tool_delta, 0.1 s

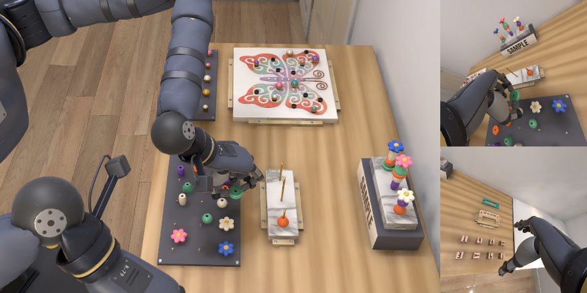R -78 647 299, 0 100 0, 91 0 -41, 96, tips 15 -12 123, 21 106 124, 4 106 125, -13 107 122, -28 104 102. L 32 812 634, 3 100 1, -94 3 -35, 12, tips 17 -27 107, 18 -64 108, 6 -45 64, -10 -41 58, -22 -41 52. Camera 890, 0 73 68, 100 0 0

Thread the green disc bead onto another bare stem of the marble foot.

R500500500 L491476493500501518488t500498499i501504498m500501501r500501500l501501500
